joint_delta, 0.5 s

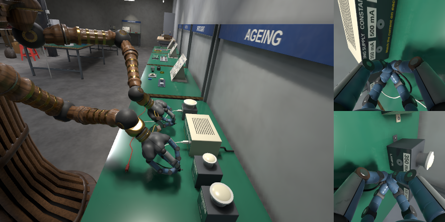R joints -73 44 101 125 151 62 -158, 681 -346 75, 66 -36 -66, 8 -84 54, 5, tips 0 -17 176, 6 -4 171, -2 8 172, -16 5 176. L joints 18 92 -123 106 -153 68 -22, 775 -12 75, 75 -4 -65, -50 -67 -54, 5, tips 0 17 177, 6 4 171, -3 -8 172, -17 -5 177. Torso joints 293. Camera 467 -770 586, 29 83 -48, 95 -29 8

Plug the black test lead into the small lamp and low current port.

R515443476491556541497495t501518489i486504490m502485489r520484487 L501499496483485451480495t501482489i486496490m503516489r523515484
